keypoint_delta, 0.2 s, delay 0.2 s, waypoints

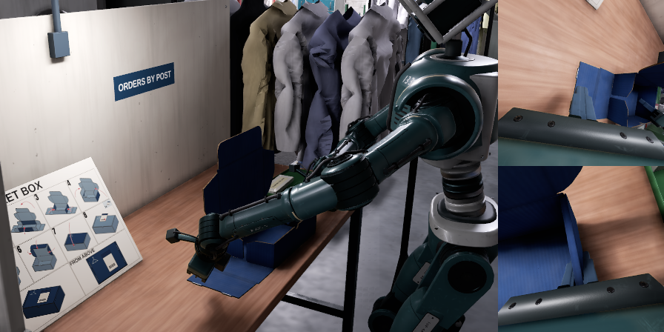R 127 712 1525, -44 85 28, 52 -1 85, 9. L -96 667 1149, -14 77 62, 45 -51 73, 0. Base. Camera 738, 0 34 94, 100 -1 0

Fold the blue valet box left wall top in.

R504501505498498500488500485 L499522500504498503500503496 B499500500
